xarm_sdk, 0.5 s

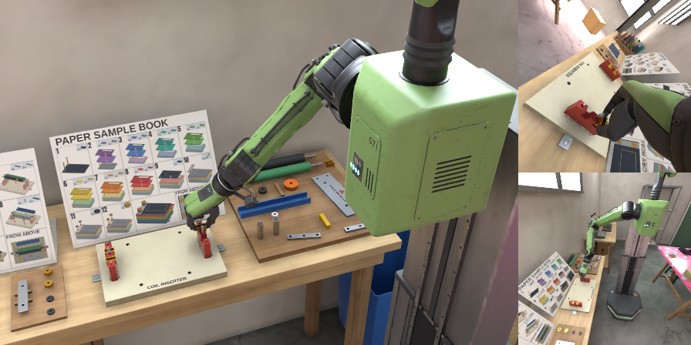R 288 -495 80, 1 -28 -96, 100 -2 1, 7, tips 15 31 124, 15 61 125, 7 45 65, -10 43 58. Base. Camera 507 618 1052, -26 -77 -58, -94 33 -1
arm.set_servo_cartesian([288.4, -495.3, 80.3, 179.2, 16.3, 88.6])
arm.set_gripper_position(63)
arm.move_thumb(15.2, 30.7, 123.6)
arm.move_index(15.4, 61.0, 125.3)
arm.move_middle(6.6, 44.7, 64.9)
arm.move_ring(-9.9, 42.5, 57.8)
base.move(0.0, 0.0, 0.0)

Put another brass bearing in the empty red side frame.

arm.set_servo_cartesian([287.8, -494.9, 74.2, 178.8, 15.9, 88.5])
arm.set_gripper_position(0)
arm.move_thumb(15.9, 36.0, 122.5)
arm.move_index(16.5, 55.4, 124.3)
arm.move_middle(6.6, 44.7, 65.0)
arm.move_ring(-9.9, 42.5, 57.9)
